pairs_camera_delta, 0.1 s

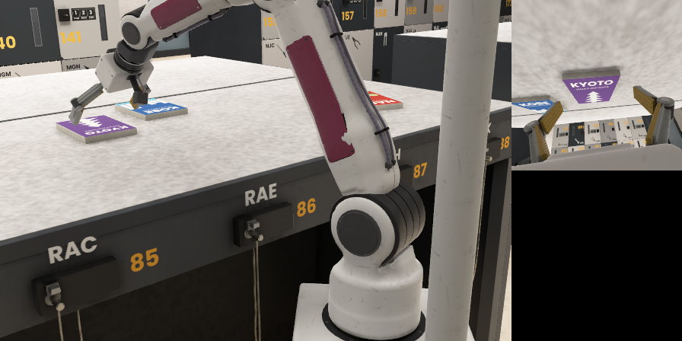R -339 -129 1301, -46 52 72, -69 29 -66, 144. Camera 1411, -3 -95 -31

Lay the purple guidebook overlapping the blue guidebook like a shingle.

position x=-16 y=-6 z=+29 rotation rx=-1.0 ry=+5.8 rz=+5.0
